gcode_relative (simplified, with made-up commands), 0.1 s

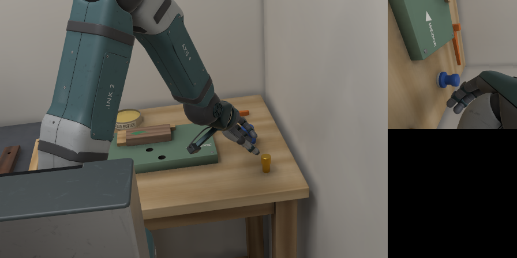R 468 -335 74, 3 -62 -78, 100 3 2, 46, tips 15 16 125, 21 77 126, 4 77 125. Base. Camera -573 -188 700, 88 -1 -48, -6 -99 -9

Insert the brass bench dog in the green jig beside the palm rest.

G91 G1 X-3.3 Y-6.5 Z-3.2 A-0.8 B0.1 C-0.4 S45.8
